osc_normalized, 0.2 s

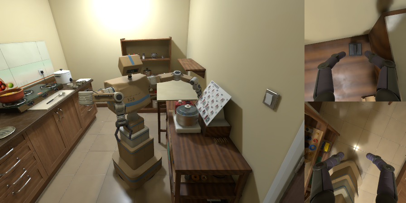R 397 -338 143, 31 -14 -94, -42 -91 0, 57, tips 0 -37 146, 0 37 146. L 469 685 71, 37 29 -88, 61 -79 0, 48, tips 0 32 146, 0 -33 147. Base. Camera 1148 -728 822, -67 60 -43, 68 73 -4

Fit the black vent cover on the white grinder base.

[0.000, 0.000, 0.000, 0.000, 0.000, 0.000, 0.09, 0.000, 0.000, 0.000, 0.000, 0.000, 0.000, 0.000, 0.000, 0.000, 0.000, 0.000, 0.000, 0.62, 0.000, -0.040, 0.001, 0.000, 0.045, 0.000, 0.000, 0.000, 0.000]
